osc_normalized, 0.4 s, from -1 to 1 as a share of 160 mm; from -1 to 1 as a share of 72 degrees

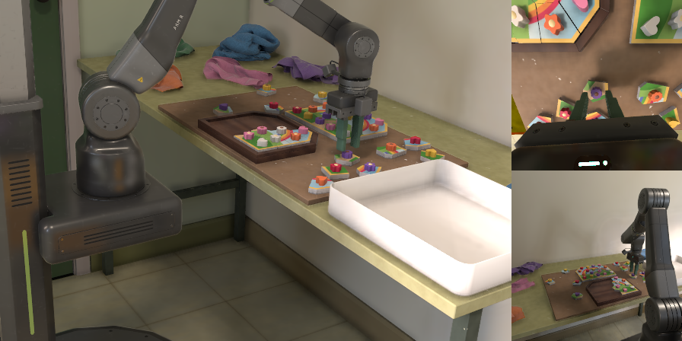R 529 -217 56, 0 0 -100, 100 8 0, 32. Base. Camera -519 -1417 632, 52 77 -38, 84 -54 4

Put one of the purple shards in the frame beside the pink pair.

[-0.001, -0.003, -0.089, 0.000, 0.001, 0.007, 0.78, 0.000, 0.000, 0.000]
